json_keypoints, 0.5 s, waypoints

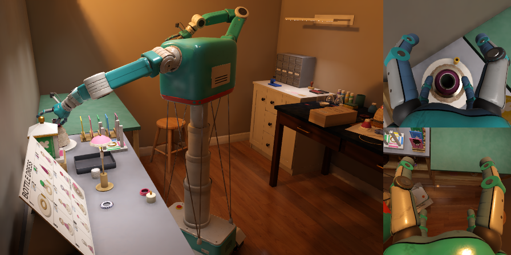R 310 -188 464, 49 48 -73, 35 -87 -34, 126, tips 0 -73 123, 72 0 123, 0 72 123, -72 0 123. L 535 552 146, 72 29 -63, 68 -49 55, 102, tips 0 66 123, 65 0 123, 0 -50 126, -51 0 125. Base. Camera -896 1397 664, 53 -78 -34, -83 -56 1
{"right": {"points": [251.4, -245.4, 552.1, 284.2, -124.3, 489.0, 335.3, -251.9, 439.6], "thumb": [0.0, -72.5, 123.2], "index": [72.4, 0.0, 123.3], "middle": [0.0, 72.4, 123.3], "ring": [-72.4, 0.0, 123.3]}, "left": {"points": [448.8, 517.4, 222.1, 576.4, 522.1, 179.5, 493.2, 581.9, 112.6], "thumb": [0.0, 65.7, 123.4], "index": [65.2, 0.0, 123.0], "middle": [0.0, -50.0, 126.0], "ring": [-50.7, 0.0, 125.0]}, "base": [0.0, 0.0, 0.000]}

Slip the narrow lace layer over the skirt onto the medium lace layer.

{"left": {"points": [449.3, 517.0, 237.6, 579.9, 519.6, 197.3, 490.7, 583.5, 125.6], "thumb": [0.0, 70.9, 123.4], "index": [70.5, 0.0, 122.9], "middle": [0.0, -54.8, 126.9], "ring": [-55.3, 0.0, 125.9]}}
